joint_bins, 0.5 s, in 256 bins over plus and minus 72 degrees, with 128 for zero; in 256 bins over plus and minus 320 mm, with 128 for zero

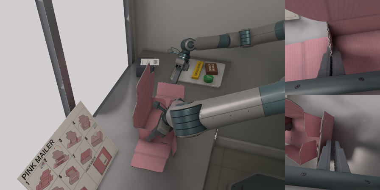R joints 44 40 -51 86 86 -63 27, 663 -169 62, 16 63 -76, 6 -77 -63, 9. L joints 82 32 -122 102 35 -58 103, 673 188 19, 54 4 -84, 7 -100 0, 2. Torso joints 780. Base. Camera 313 1113 1051, 30 -73 -61, -93 -35 -4

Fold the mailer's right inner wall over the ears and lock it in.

128 124 127 140 107 139 151 115 128 128 128 128 128 128 128 1 128 128 128 128
